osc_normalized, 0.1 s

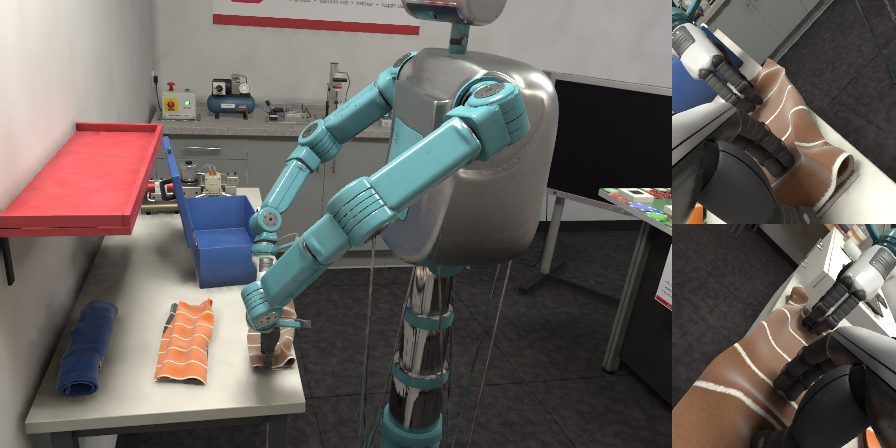R 391 -71 19, 0 1 -100, 10 99 1, 43, tips 15 18 124, 21 75 126, 4 75 126. L 406 119 19, 0 -1 -100, 9 100 -1, 43, tips 15 -18 124, 21 -76 125, 4 -76 126. Base. Camera 512 1192 768, -20 -91 -37, -98 19 6

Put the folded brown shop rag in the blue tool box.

[-0.003, -0.001, 0.013, 0.000, 0.000, 0.000, 0.11, 0.000, 0.000, 0.000, 0.000, 0.000, 0.000, 0.000, 0.000, 0.000, -0.003, 0.000, 0.012, 0.000, 0.000, 0.000, 0.12, 0.000, 0.000, 0.000, 0.000, 0.000, 0.000, 0.000, 0.000, 0.000, 0.000, 0.000, 0.000]
